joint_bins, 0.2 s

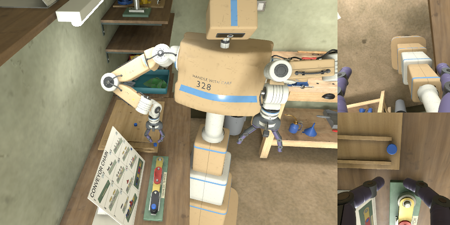R joints 38 61 -98 134 -59 -55 46, 115 -312 95, 3 0 -100, -21 98 0, 28, tips 0 -22 146, 0 22 147. L joints 127 26 -104 107 -83 32 -100, 356 201 444, 0 0 -100, 0 -100 0, 126, tips 0 75 146, 0 -74 147. Torso joints 713. Base. Camera 1121 74 1160, -75 -23 -63, -28 96 0

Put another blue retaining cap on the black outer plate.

102 143 125 122 182 122 74 57 128 128 128 128 128 128 128 128 128 127 128 128 127 255 128 128 128 128 128 128 128 128 128 128
